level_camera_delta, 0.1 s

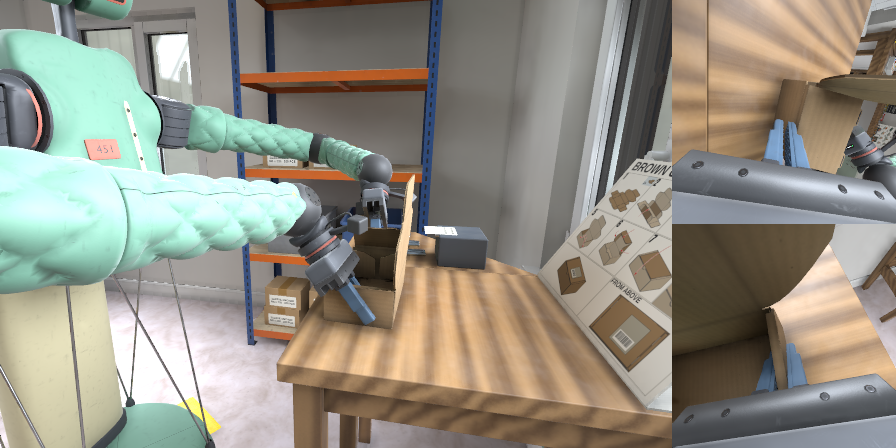R 54 287 553, 58 80 -16, -28 1 -96, 9. L 92 244 782, -2 74 -68, -21 -67 -72, 5. Base. Camera 1110, 0 24 97, 100 -1 0

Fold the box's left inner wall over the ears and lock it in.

R501505500499501498497 L500500500500500500522 B500500500
